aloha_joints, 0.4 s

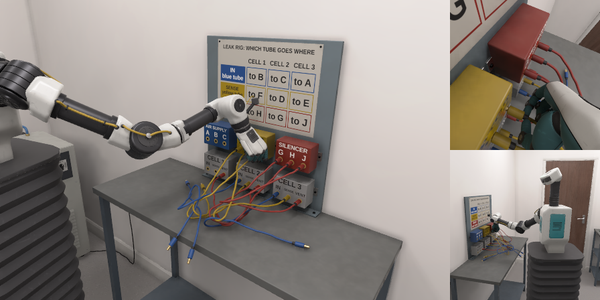R joints 39 43 59 16 -85 90, 501 -646 180, 41 22 -89, -22 -92 -33, 0, tips 15 37 105, 19 55 108, 7 45 62, -10 43 56, -22 42 50. Torso joints 443. Base. Camera -556 -995 636, 86 37 -36, 40 -91 1
[0.688, 0.746, 1.026, 0.281, -1.490, 1.578, 0.00, 0.015, 0.037, 0.105, 0.019, 0.055, 0.108, 0.007, 0.045, 0.062, -0.010, 0.043, 0.056, -0.022, 0.042, 0.050, 0.443, 0.000, 0.000, 0.000]

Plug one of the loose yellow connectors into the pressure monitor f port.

[0.725, 0.729, 0.988, 0.259, -1.469, 1.560, 0.00, 0.018, 0.044, 0.102, 0.021, 0.046, 0.103, 0.007, 0.045, 0.062, -0.010, 0.043, 0.056, -0.022, 0.042, 0.050, 0.443, 0.000, 0.000, 0.001]
